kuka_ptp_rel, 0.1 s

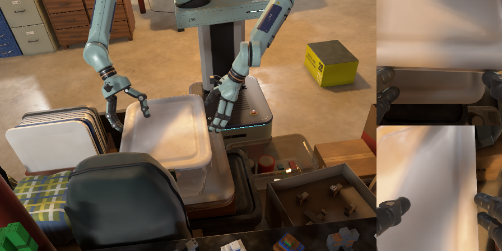R joints 20 58 -23 76 51 47 3, 733 -453 751, 48 35 -80, 0 -91 -40, 96, tips 0 -54 177, 15 61 177, -15 68 177. L joints -2 90 33 47 -45 56 14, 720 -159 714, -2 -52 -85, -100 -7 7, 125, tips 0 75 176, 15 -74 178, -15 -72 178. Torso joints 499. Camera 1676 -221 1456, -77 -3 -63, 6 99 -11

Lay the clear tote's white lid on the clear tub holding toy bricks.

R: PTP_REL {A1 -0.03, A2 -1.69, A3 0.20, A4 2.36, A5 0.29, A6 -0.52, A7 -0.88}
R: GRIP(78.9)
R: SET_index({index_x 0.0, index_y -1.6, index_z -0.1})
R: SET_middle({middle_x 0.0, middle_y -3.3, middle_z 0.0})
L: PTP_REL {A1 0.32, A2 -1.92, A3 -0.30, A4 3.59, A5 0.16, A6 -1.76, A7 2.08}
L: GRIP(122.2)
